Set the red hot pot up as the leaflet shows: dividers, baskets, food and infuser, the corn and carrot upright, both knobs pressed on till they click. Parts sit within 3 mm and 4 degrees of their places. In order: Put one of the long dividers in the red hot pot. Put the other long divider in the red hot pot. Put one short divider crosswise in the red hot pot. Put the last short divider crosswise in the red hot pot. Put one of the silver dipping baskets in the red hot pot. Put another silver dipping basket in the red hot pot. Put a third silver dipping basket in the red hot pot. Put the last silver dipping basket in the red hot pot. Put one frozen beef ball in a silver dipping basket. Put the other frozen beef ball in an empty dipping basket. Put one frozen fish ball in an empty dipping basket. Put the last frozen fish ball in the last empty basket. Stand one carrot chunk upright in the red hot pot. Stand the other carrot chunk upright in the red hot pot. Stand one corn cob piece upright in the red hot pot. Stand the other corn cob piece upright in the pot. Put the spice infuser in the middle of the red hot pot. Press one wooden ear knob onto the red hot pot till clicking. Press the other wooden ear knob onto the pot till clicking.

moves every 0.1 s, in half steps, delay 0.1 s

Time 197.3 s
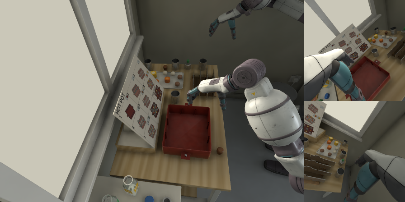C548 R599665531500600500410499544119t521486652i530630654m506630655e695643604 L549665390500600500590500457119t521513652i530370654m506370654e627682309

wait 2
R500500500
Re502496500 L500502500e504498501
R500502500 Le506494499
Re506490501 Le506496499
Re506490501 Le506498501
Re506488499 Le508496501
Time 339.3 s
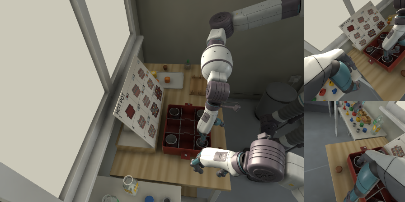C548 R557710378534594508423532445085t521486651i522629652m509554593e585634500 L540678320500600500591500459044t521474653i530410655m506410654e666639262

R482444497e488464498
R465456494
R436472485
R416486480
R420492480
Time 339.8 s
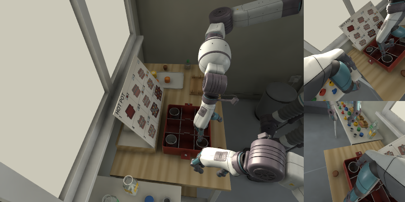C548 R550698377534594508423532445083t521486651i522625654m509554593e582627498 L540678320500600500591500459044t521474653i530410655m506410654e666639262

R438494485e492488466
R467496492
hold
hold
R500500502
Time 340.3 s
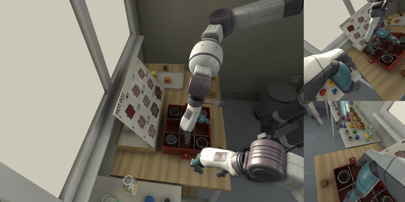C548 R536697374534594508423533445083t521486651i522625654m509554593e581625491 L540678320500600500591500459044t521474653i530410655m506410654e666639262

hold
hold
hold
hold
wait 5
R505496521
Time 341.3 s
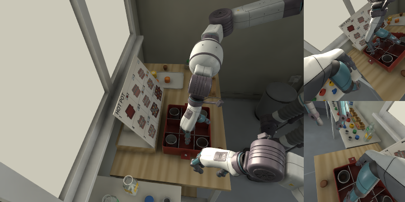C548 R536697374534594508423532445083t521486651i522625654m509554593e581625491 L540678320500600500591500459044t521474653i530410655m506410654e666639262

R508492546
R511492577
R514496598e517494592
R516500608e523492601
R519500607e528492600
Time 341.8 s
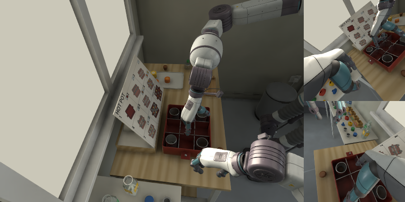C548 R539696388533594508423532445083t521486651i522625654m509554593e583625505 L540678320500600500591501459044t521474653i530410655m506410654e666639262

R517500606e532494597
R515502602e536496589
R512506583e533496570
R510510561
R505508531
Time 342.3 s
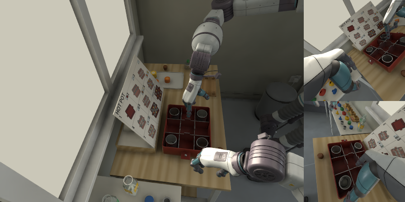C548 R543696414533594507423531445083t521486651i522625654m509554593e592623529 L540678320499600500591501459044t521474653i530410655m506410654e666639262

hold
R500500498
hold
hold
hold
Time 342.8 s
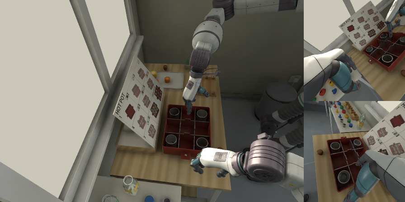C548 R544697418534594508423532445083t521486651i522625654m509554593e594624533 L540679320500600500591500459044t521474653i530410655m506410654e666639262

hold
hold
hold
R523502508
R550504515
R569506522
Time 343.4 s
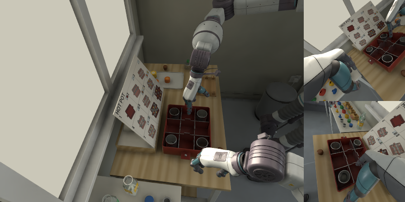C548 R546697419534594508423532445083t521486651i522625654m509554593e594624533 L540679320500600500591500459044t521474653i530410655m506410654e666639262

R575506523e526504541
R569514522e524504537
R556522518
R533538510
R511548506
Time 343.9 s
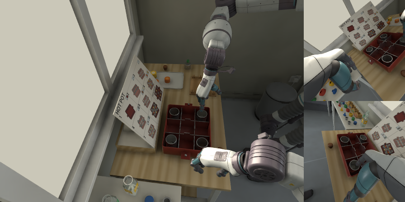C548 R563700424533594507423532445083t521486651i522625654m509554593e601626543 L540678320500600500591500459044t521474653i530410655m506410654e666639262

R502548502
R499538504
R499528504
R500518502
R501508496
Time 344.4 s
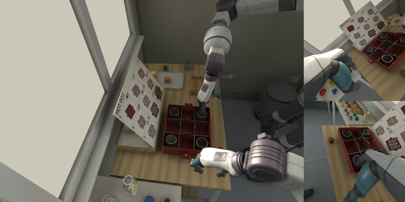C548 R564711425534594508423533445083t521486651i522625654m509554593e603632543 L540678320500600500591500459044t521474653i530410655m506410654e666639262

R501502492
R501502492
R499500492i499506498
Ri499507498e495494495
Ri499507498
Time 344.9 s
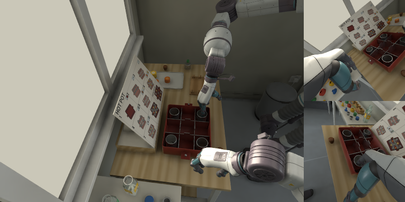C548 R565712424534594508423532445083t521486651i522626654m509554593e603633542 L540678320500600500591500459044t521474653i530410655m506410654e666639262

R500492502
R500482500i500502499
R498458500i501500500
R496444497i500498501
R483444493
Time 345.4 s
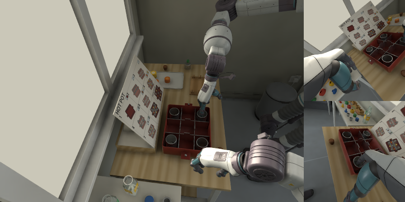C548 R564708423534594508423532445086t521486651i521632652m509554593e602630542 L540678320500600500591500459044t521474653i530410655m506410654e666639262

R463458490i500498501e478472484
R434472485e470476471
R416486480e469484458
R420492480
R440494486
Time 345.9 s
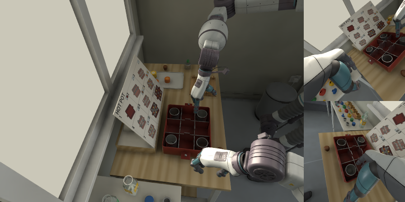C548 R552698420534594508423533445085t521486651i521630653m509554593e596624537 L540678320500600500591500459044t521474653i530410655m506410654e666639262

R469498493
hold
hold
R500500500
hold
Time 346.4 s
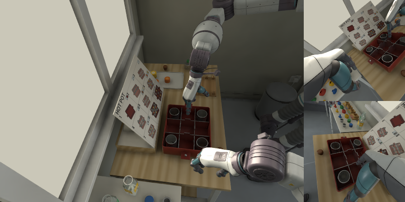C548 R544697419534594508423533445085t521486651i521630653m509554593e594624533 L540678320500600500591500459044t521474653i530410655m506410654e666639262

hold
hold
hold
R525502506
R551506511
R571508514
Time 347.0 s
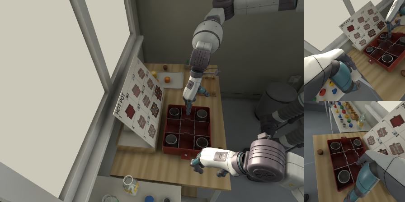C548 R546697419534594508423532445085t521486651i521630653m509554593e594624533 L540678320500600500591500459044t521474653i530410655m506410654e666639262

R575508513e521504532
R567514511e518504527
R551524509
R528540505
R508548499
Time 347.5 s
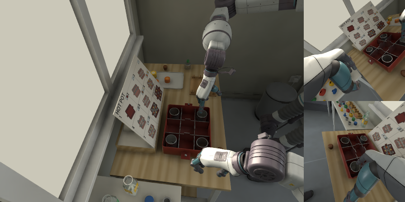C548 R563701422533594508423532445085t521486651i521630653m509554593e599627541 L540678320500600500591500459044t521474653i530410655m506410654e666639262

R501546496
R499538496
R498524498
R500518500
R501508504
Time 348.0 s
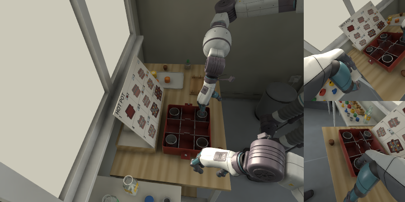C548 R564711421534594508423533445085t521486651i521630653m509554593e601633540 L540678320500600500591500459044t521474653i530410655m506410654e666639262

R503504507
R503502509
R503500507e501492506
R503500505
Ri500499500
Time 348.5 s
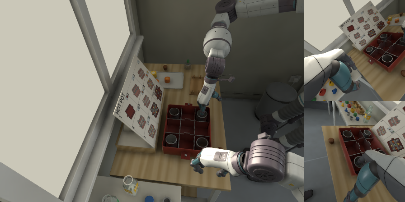C548 R564712423534594507423532445085t521486651i522630653m509554593e602633541 L540678320500600500591500459044t521474653i530410655m506410654e666639262

R500492498
R498480498
R498458500
R498444502i500501500
R484444499
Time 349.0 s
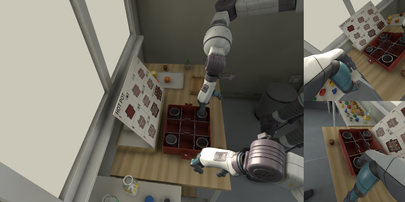C548 R564708423534594508423532445085t521486651i522629653m509554593e601630542 L540679320500600500591500459044t521474653i530410655m506410654e666639262

R465458494e482470487
R436474485e472476471
R414486479e469484458
R420494480
R440492486
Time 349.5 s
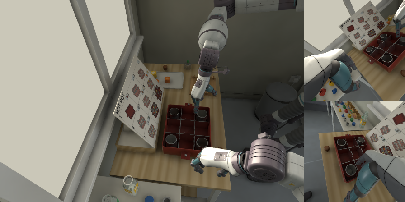C548 R552698420534594508423533445085t521486651i522630653m509554593e596624537 L540679320500600500591500459044t521474653i530410655m506410654e666639262

R469496493
hold
hold
R500500500
hold
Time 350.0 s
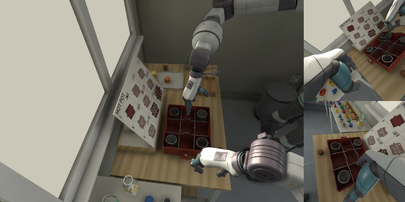C548 R544697418534594508423533445085t521486651i522630653m509554593e593624533 L540678320500600500591500459044t521474653i530410655m506410654e666639262

hold
hold
hold
R525502508
R550506515
